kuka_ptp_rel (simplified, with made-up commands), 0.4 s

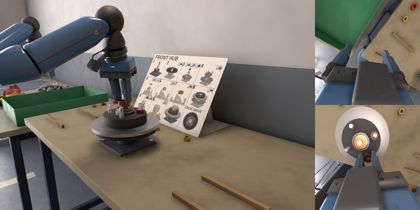R joints 6 7 108 7 -105 -34, 500 -234 168, 18 10 -98, 50 -87 0, 24. L joints 25 9 110 0 -110 0, 461 396 186, 14 7 -99, 43 -90 0, 94. Torso joints 837. Base. Camera 118 -850 341, 62 74 -26, 76 -65 -2

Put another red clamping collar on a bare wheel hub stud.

R: PTP_REL {A1 -0.35, A2 -0.55, A3 0.62, A4 -0.07, A5 0.02, A6 0.32}
R: GRIP(0.0)
L: PTP_REL {A1 0.10, A2 -0.08, A3 0.15, A4 0.05, A5 -0.04, A6 -0.07}
